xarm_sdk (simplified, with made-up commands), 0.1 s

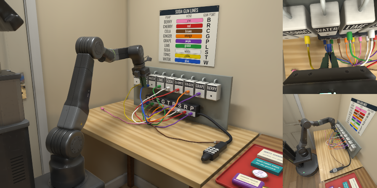R 679 131 199, 31 0 -95, 1 -100 1, 8. Base. Camera -368 -861 501, 70 68 -24, 70 -72 1
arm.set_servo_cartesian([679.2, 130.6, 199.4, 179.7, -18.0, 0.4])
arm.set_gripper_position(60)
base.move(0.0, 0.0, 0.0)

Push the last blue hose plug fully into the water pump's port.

arm.set_servo_cartesian([678.3, 129.3, 199.5, 179.7, -18.0, 0.4])
arm.set_gripper_position(0)
base.move(0.1, 0.0, 0.0)
